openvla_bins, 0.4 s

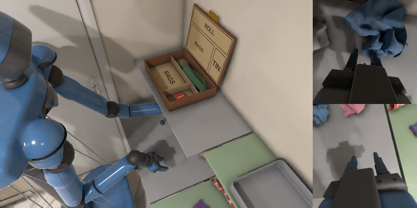R 38 328 1170, 62 33 71, 36 69 -63, 51. L 164 116 1448, 48 44 76, 36 70 -63, 40. Base. Camera 1196, -5 -65 -75

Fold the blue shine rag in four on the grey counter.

128 128 128 128 128 128 138 128 128 128 128 128 128 1 128 128 128
